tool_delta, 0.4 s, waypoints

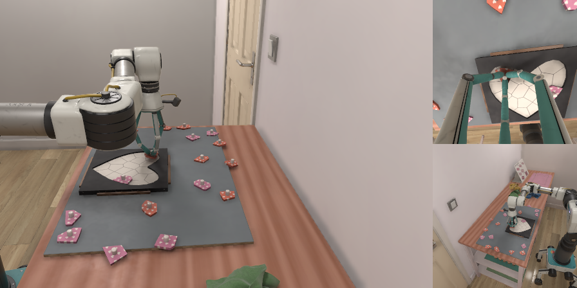R -191 490 992, 0 100 0, -49 0 -87, 7, tips 0 -10 199, 8 5 199, -9 6 199. Base. Camera 535, 2 42 91, 100 -4 0

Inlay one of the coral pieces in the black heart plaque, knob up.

R501500503496500502493t500507498i489493496m510493496 B500500500
